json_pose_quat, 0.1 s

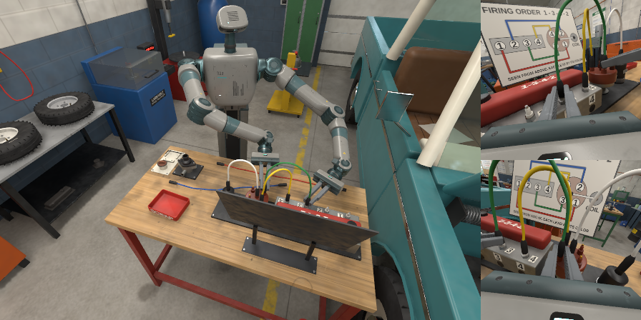R 726 147 149, 94 -8 -33, -8 -100 1, 16. L 785 333 124, 65 -75 -13, -76 -65 -1, 17. Base. Camera 1394 22 915, -74 2 -67, 3 100 0
{"right": {"position": [0.726, 0.147, 0.149], "rotation": [0.029, 0.814, -0.031, 0.579], "gripper": 0.016}, "left": {"position": [0.785, 0.333, 0.124], "rotation": [0.273, 0.683, -0.316, 0.599], "gripper": 0.017}, "base": [0.000, 0.000, 0.000]}

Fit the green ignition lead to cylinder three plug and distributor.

{"right": {"position": [0.726, 0.147, 0.136], "rotation": [0.029, 0.821, -0.030, 0.570], "gripper": 0.000}, "left": {"position": [0.785, 0.332, 0.109], "rotation": [0.275, 0.689, -0.316, 0.591], "gripper": 0.000}}
